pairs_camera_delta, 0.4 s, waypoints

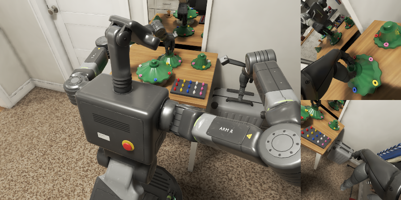R 363 -45 810, 6 71 70, 40 -66 63, 96, tips 15 -12 123, 21 106 124, 4 106 125, -13 107 122, -28 104 102. L 123 -315 1322, 6 71 70, -55 61 -57, 22, tips 15 -27 124, 25 -63 126, 7 -65 126, -10 -40 60, -21 -40 54. Base. Camera 1596, -7 -71 -70

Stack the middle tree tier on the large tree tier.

R: position x=+0 y=+0 z=-1 rotation rx=+0.1 ry=+0.1 rz=-0.1 | L: position x=-10 y=-43 z=-57 rotation rx=+0.4 ry=+0.1 rz=+0.2 grip=-15 thumb thumb_x=+1 thumb_y=-16 thumb_z=-5 index index_x=-3 index_y=+8 index_z=-3 middle middle_x=-1 middle_y=+11 middle_z=-4 ring ring_x=+0 ring_y=-1 ring_z=-3 little little_x=+0 little_y=-1 little_z=-3 | base forward=+0 left=+1 turn_left=+0.0
